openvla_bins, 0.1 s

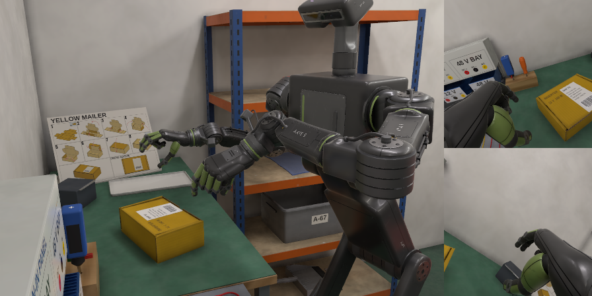R -233 29 1317, -69 72 -5, -65 -65 -41, 67, tips 15 6 125, 24 88 125, 6 88 125, -10 40 66, -21 39 59. L -30 104 958, -29 82 49, 87 2 49, 41, tips 14 -8 124, 15 -85 125, 6 -43 75, -10 -41 66, -21 -39 59. Base. Camera 556, -3 -96 -27

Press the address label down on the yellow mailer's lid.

128 128 128 128 128 128 179 128 128 128 128 128 128 128 128 128 128 128 128 128 128 128 128 128 129 128 128 128 110 128 128 128 128 128 128 128 128 128 128 128 128 128 128 128 128 128 128
